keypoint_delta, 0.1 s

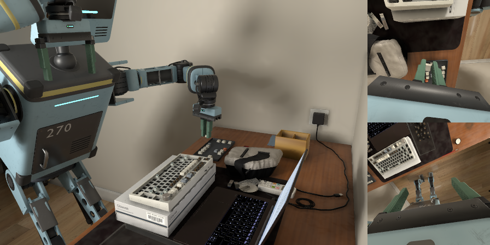R -281 103 737, 1 100 0, -61 0 -79, 110. L 82 424 1137, -2 100 3, -72 -4 69, 16. Base. Camera 1319, -1 31 95, 100 2 0

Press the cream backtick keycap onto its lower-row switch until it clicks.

R500500500 L493495455498497509474500503 B500500500
